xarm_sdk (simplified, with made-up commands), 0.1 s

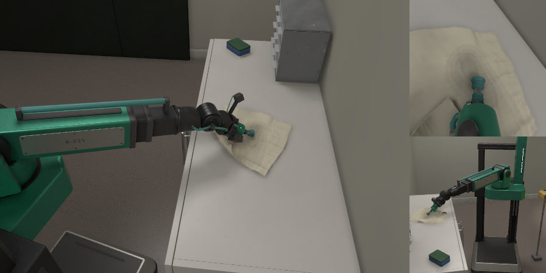R 497 -538 852, 51 -60 -62, -26 -79 56, 40. Camera -308 -678 1617, 67 25 -69, 35 -94 -1
arm.set_servo_cartesian([496.8, -538.3, 851.6, 138.1, -33.8, 8.2])
arm.set_gripper_position(850)

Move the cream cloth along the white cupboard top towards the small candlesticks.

arm.set_servo_cartesian([484.0, -547.4, 850.6, 138.0, -33.7, 6.8])
